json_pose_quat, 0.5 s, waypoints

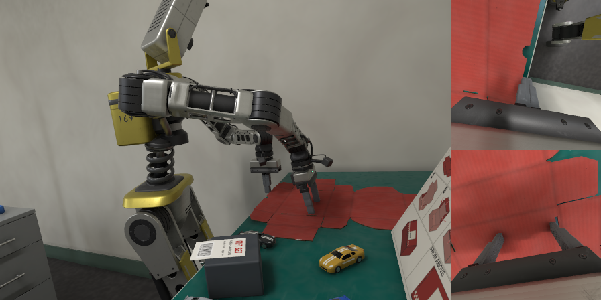R 453 54 16, 18 -5 -98, -29 -96 0, 96. L 299 216 24, -1 1 -100, -95 30 2, 0. Base. Camera 365 -880 379, -19 97 -16, 98 17 -13
{"right": {"position": [0.453, 0.054, 0.016], "rotation": [0.014, 0.985, -0.145, 0.091], "gripper": 0.096}, "left": {"position": [0.299, 0.216, 0.024], "rotation": [0.004, 0.593, -0.805, -0.007], "gripper": 0.000}, "base": [0.000, 0.000, 0.000]}

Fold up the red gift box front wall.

{"right": {"position": [0.453, 0.054, -0.001], "rotation": [0.012, 0.985, -0.145, 0.089]}, "left": {"position": [0.332, 0.207, 0.063], "rotation": [0.000, 0.593, -0.805, -0.001]}}
